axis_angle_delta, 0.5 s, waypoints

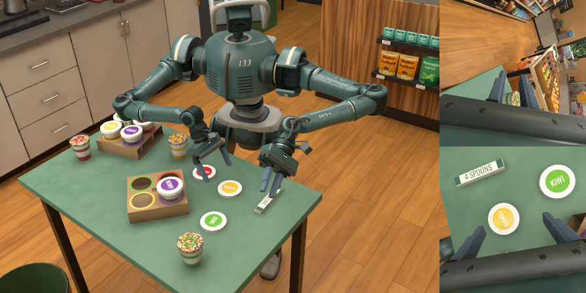R 400 60 98, 15 45 -88, 95 -31 0, 104. L 588 307 238, 91 -1 -42, 31 -66 69, 24. Base. Camera 1454 598 1048, -73 -36 -58, -40 91 -6

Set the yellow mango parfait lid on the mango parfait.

right position: -2.5 2.2 -2.5; rotation: 0.19 -0.14 0.97 7.6
left position: 0.0 0.0 0.0; rotation: 0.47 0.02 -0.88 0.6
base: 0.0 0.0 0.0
